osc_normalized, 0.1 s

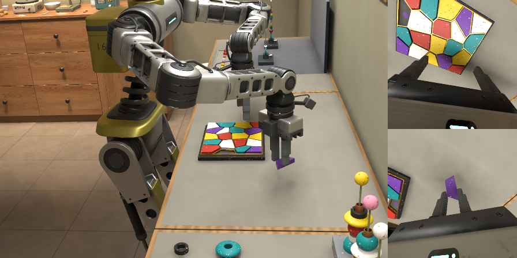R 437 -241 71, 1 0 -100, 74 -67 1, 25. L 306 38 93, 0 -1 -100, -29 96 -1, 110. Base. Camera 504 -1385 661, -22 89 -40, 97 22 -7

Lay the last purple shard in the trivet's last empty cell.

[-0.131, 0.092, -0.001, 0.007, 0.001, -0.138, 0.70, -0.010, 0.117, 0.028, 0.003, -0.004, -0.050, -1.00, 0.000, 0.000, 0.000]
